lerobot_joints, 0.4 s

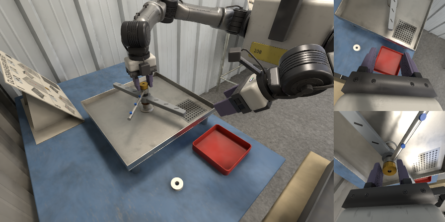R joints 106 30 -107 75 106 -85 -37, 631 -207 190, 0 0 -100, -98 21 0, 37. L joints 112 42 -111 103 124 -39 152, 552 87 232, 18 -68 -71, -97 -26 0, 60. Torso joints 240. Camera 895 267 506, -47 -60 -64, -77 63 -3
{"right_j1.pos": 106.1, "right_j2.pos": 30.4, "right_j3.pos": -107.5, "right_j4.pos": 74.6, "right_j5.pos": 105.7, "right_j6.pos": -85.3, "right_j7.pos": -36.6, "right_grip.pos": 39, "left_j1.pos": 111.8, "left_j2.pos": 41.6, "left_j3.pos": -110.7, "left_j4.pos": 103.3, "left_j5.pos": 124.2, "left_j6.pos": -39.0, "left_j7.pos": 151.9, "left_grip.pos": 64, "t1.pos": 239.5}

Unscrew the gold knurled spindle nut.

{"right_j1.pos": 107.6, "right_j2.pos": 29.9, "right_j3.pos": -110.6, "right_j4.pos": 74.5, "right_j5.pos": 107.9, "right_j6.pos": -83.5, "right_j7.pos": 15.1, "right_grip.pos": 39, "left_j1.pos": 111.7, "left_j2.pos": 41.6, "left_j3.pos": -110.8, "left_j4.pos": 103.4, "left_j5.pos": 124.1, "left_j6.pos": -38.8, "left_j7.pos": 151.9, "left_grip.pos": 64, "t1.pos": 241.1}
